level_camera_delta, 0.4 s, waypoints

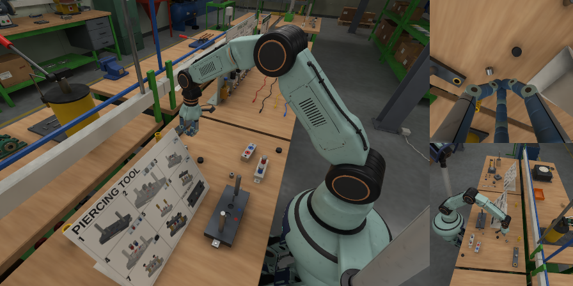R -86 563 707, -4 100 -1, -33 -2 -94, 0, tips 0 -7 147, 6 4 147, -7 4 147. Base. Camera 704, 2 66 75, 100 -4 0

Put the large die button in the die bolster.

R500508505491552513508t500495499i503502499m497502499 B499500500
